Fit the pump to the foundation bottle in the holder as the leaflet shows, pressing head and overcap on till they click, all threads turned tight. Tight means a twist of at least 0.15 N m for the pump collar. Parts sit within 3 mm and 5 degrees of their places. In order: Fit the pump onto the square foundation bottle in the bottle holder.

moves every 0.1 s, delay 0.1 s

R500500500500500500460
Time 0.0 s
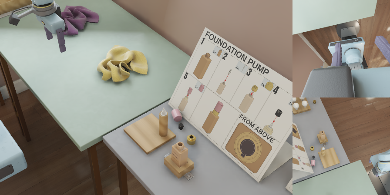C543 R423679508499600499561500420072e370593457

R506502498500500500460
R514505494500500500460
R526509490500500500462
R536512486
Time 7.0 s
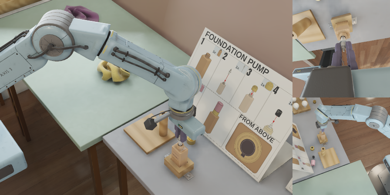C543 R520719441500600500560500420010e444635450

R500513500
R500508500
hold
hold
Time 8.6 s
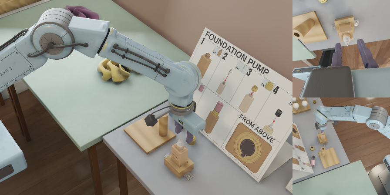C543 R520718445500600500564499423039e444635451

R512524532500487500500
R513526534500486500500
R512525532500487500500
R510524528500489500500
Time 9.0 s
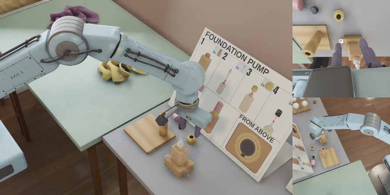C543 R526729460500600500578500437039e450643457

R508522520500492500500
R505518512501496500500
R502511504
R500505501
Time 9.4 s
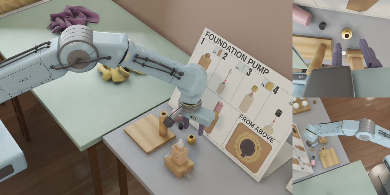C543 R529738467500600500584501445039e454652461

hold
hold
hold
R500507499499499500500
R499515499
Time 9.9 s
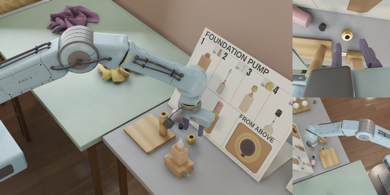C543 R529738467500600501584500445039e454653461

R499521500
R500520500500500499500
R501518499
R502512499
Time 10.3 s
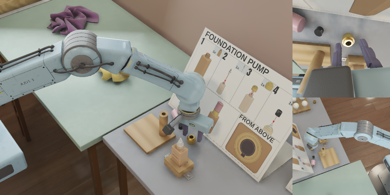C543 R528746467500600500584500446039e456657461

R501506499
hold
R500500500
R500500500500500500460
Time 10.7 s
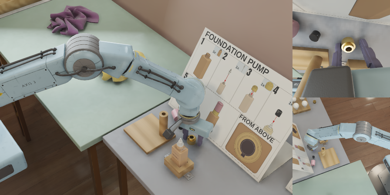C543 R529749467500600500584499446039e456659461

R500500500
hold
hold
hold
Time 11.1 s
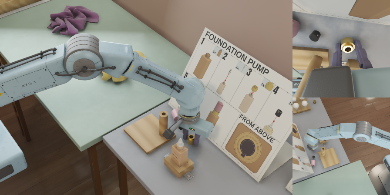C543 R529749467501600500584499446028e456659461

hold
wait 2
R500491500
R500482500500498500500
R499476498500486500500
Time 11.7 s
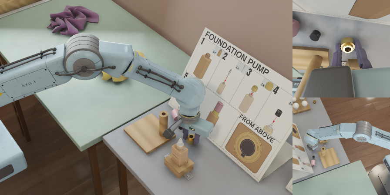C543 R529748467500600500584499446028e456658461

R499474496500474500500
R497472491500467500500
R495473487499465500500
R494474480499465500500
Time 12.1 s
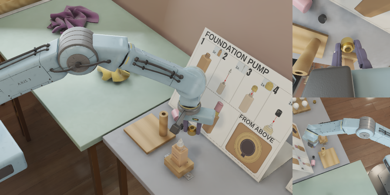C543 R528737465501600500597499478028e454651457

R493475476500465500500
R492477474500465500500
R491478474499465500500
R491479473499464500500
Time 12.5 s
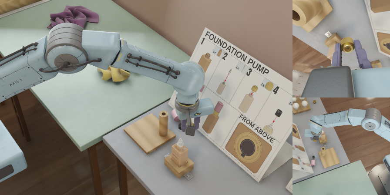C543 R525726455501600500595499531028e449642447

R491479472500464501500
R491478471500464501500
R491480472500467500500
R494492480500474500500
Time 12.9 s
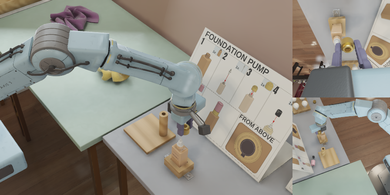C543 R521716443500600500564500577028e444636437

R497505489499483500500
R500513497499492500500
R500514499500497500500
R500509499
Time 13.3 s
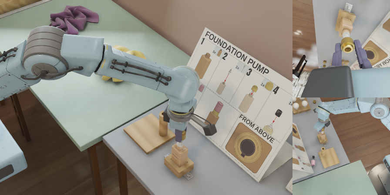C543 R519716437501600499541500591028e443635432

hold
hold
hold
R500505500
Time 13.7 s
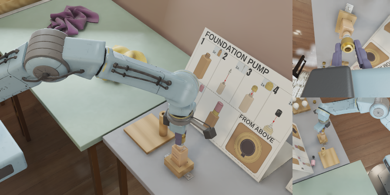C543 R519719437501600500540500592028e443636431

R500508500
R501509500
R501509500
R500508500
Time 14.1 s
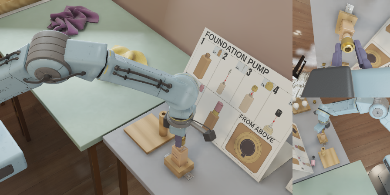C543 R519721437500600500540500592028e444637431

R500507500
R500504500
R500502500
hold
